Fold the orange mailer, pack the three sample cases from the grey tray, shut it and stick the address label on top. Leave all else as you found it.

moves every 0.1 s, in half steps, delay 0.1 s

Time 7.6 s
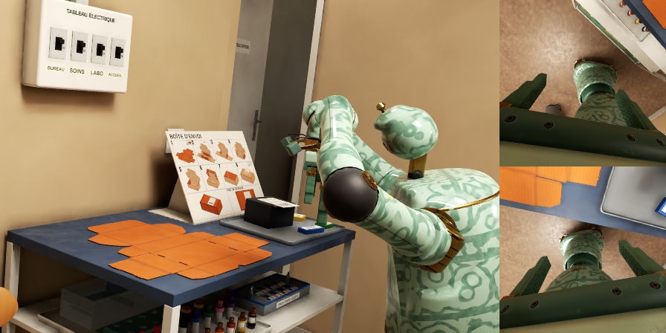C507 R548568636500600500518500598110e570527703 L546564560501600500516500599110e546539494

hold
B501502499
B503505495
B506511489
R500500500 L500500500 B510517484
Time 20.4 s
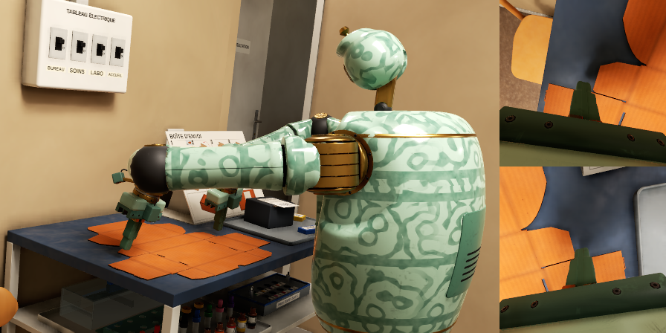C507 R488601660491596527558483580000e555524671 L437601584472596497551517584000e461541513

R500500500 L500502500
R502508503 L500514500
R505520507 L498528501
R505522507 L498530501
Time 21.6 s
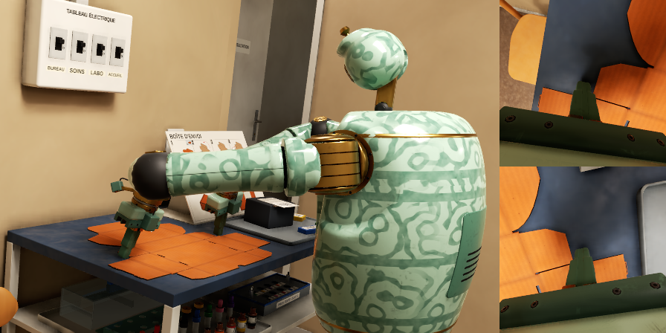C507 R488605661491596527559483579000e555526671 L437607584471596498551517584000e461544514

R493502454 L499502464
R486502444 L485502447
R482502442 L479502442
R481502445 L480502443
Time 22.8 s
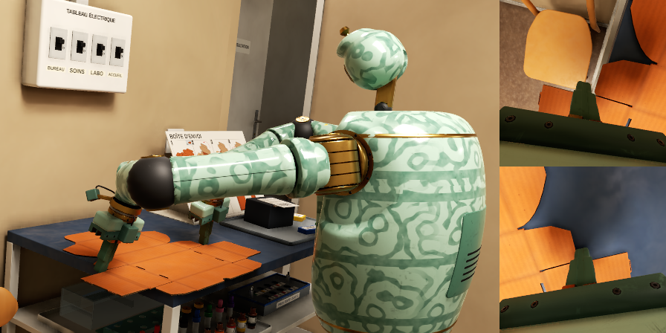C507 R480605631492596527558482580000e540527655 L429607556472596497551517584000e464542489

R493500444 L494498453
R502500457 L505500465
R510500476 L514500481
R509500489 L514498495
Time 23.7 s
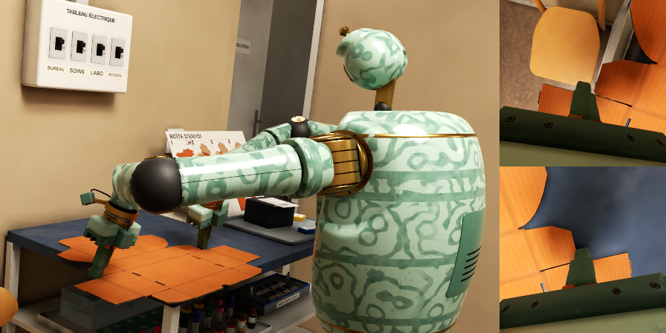C507 R480605621492596527558482580000e537527649 L429607546472596497551518584000e468541480

R479468427480516516500e494512492 L468494503549512444500
R464486379465528527500 L476500507564512441500
R460496355459532528500 L494524519572512443500
R462498368459532526500 L500546517574510446500
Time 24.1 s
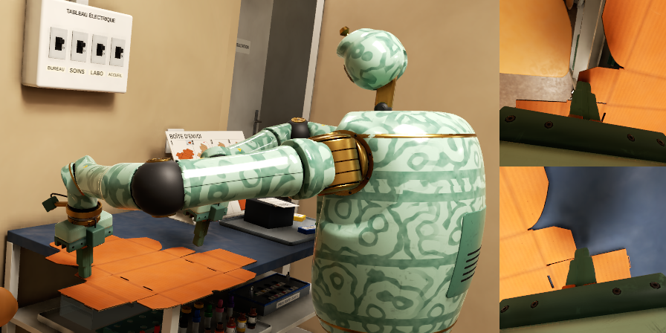C507 R476600608484597516567499575000e536529647 L424607547508595529556472578000e468543478

R473504405468522517500 L512548524560506461500
R485514454482512510500 L519534531540504477500
R498526487 L523516533518502490500e508538521
R502536499 L523502530505500497500e509526503
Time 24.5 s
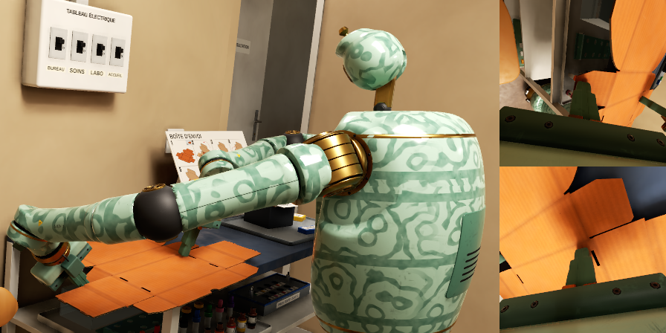C507 R470601588473596499577522561000e533537641 L425615551535569563545428553000e468555486

R502528499 L514486517e506508491
R500516500 L506470505
L499456503
L501446504
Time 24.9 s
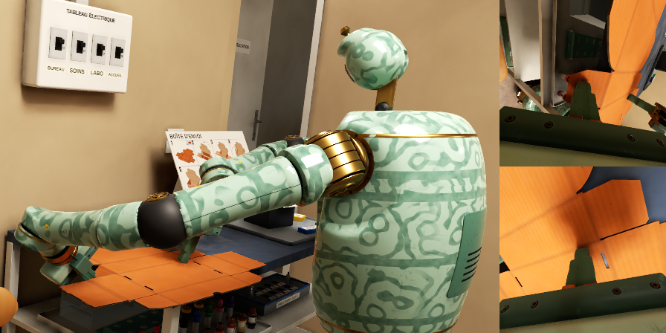C507 R471605588472596498576523560000e534540641 L428613555536567565544426551000e470557485

L508444512
L514448520
L521458530497500502500
L523466537492500506500
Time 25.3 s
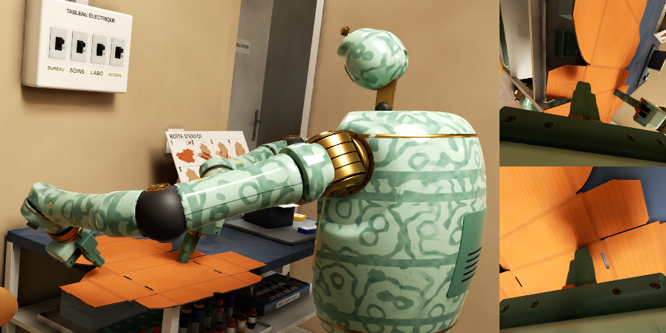C507 R471605588472596498576523560000e534540641 L430601558536567565544427552000e469553482

L527478542485498510500
L531490544480498514500
L531504544475496517500
L527520542472496519500
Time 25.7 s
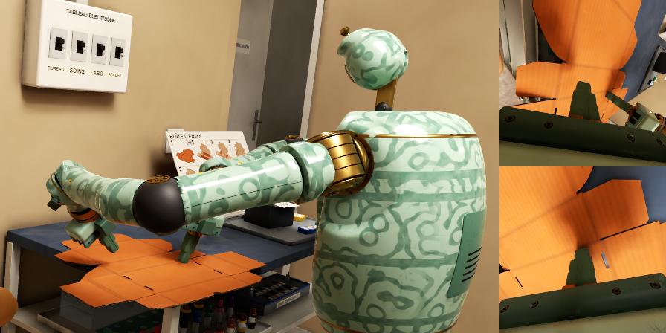C507 R471605588472596498576523560000e534540641 L436596566530576558548435559000e469550482

L522532536472496519500
L519540528472498519500
L513536518479498515500
L504524509487498509500
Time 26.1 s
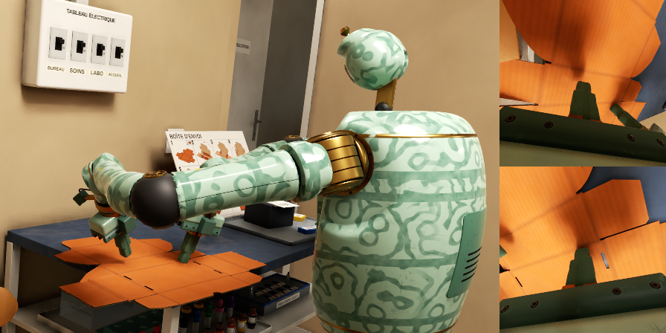C507 R471605588472596498576523560000e534540641 L441602574518589542554456572000e466549487

L501512502
L500506500498500501500
hold
hold
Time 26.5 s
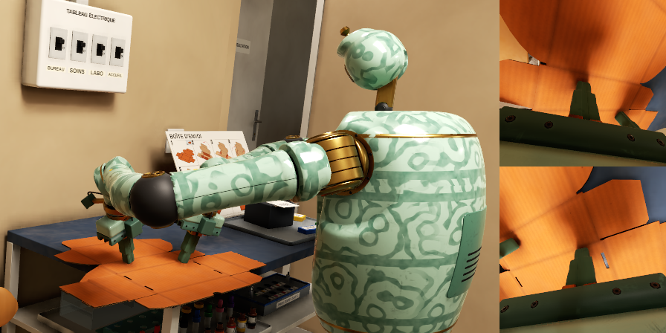C507 R471605588472596498576523560000e534540641 L442606575514592536555463575000e466550490

hold
R500512500 L498504501
R500508500 L498506501
R499508506 L498506504
R498508511 L498506508
R496508519 L498506511
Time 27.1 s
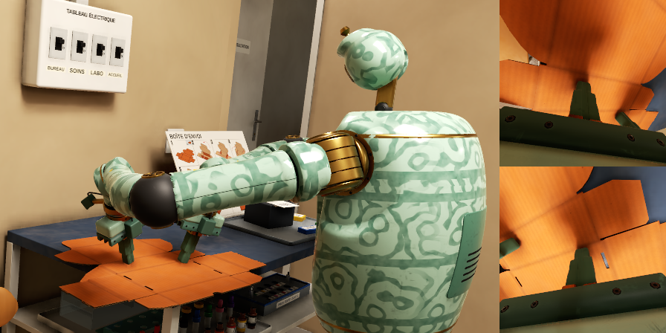C507 R471605588472596498576523560000e534540641 L442606575514592536555463575000e466550490

R494508526 L499506516
R493510529 L500504517
R492510530 L501504519
R492510530 L503506518
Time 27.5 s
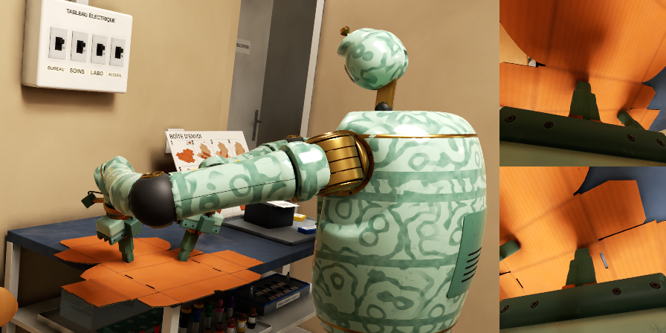C507 R470605591473596497576523560000e535540643 L441606577513592536555463575000e465550492

R492510530 L501506516
R492510527 L503506515
R494510523 L501502512
R495514518 L502490506
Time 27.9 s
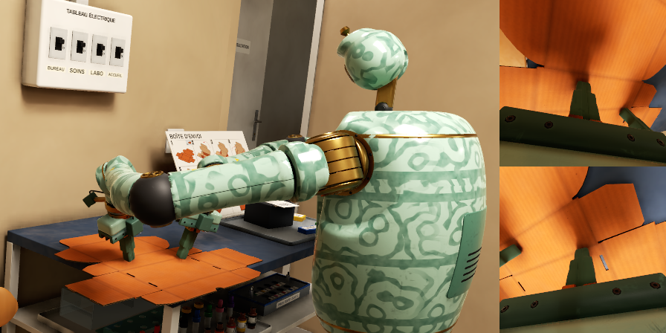C507 R469605595473596497576523560000e536540645 L441606580513592536555463575000e465550494

R498516511 L495476493500500500500
R498516508 L480474460497498502500
L464482427495498503500
L455490410
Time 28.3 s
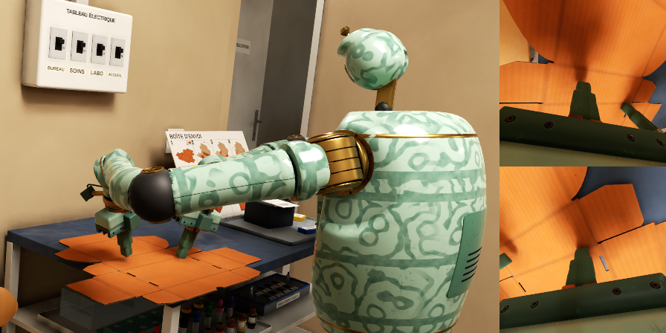C507 R469605596472596497576524560000e536540646 L439602575512593535555465576000e465548492

L451498408
L448504412
L450508420501500497500
L454508434502500496500
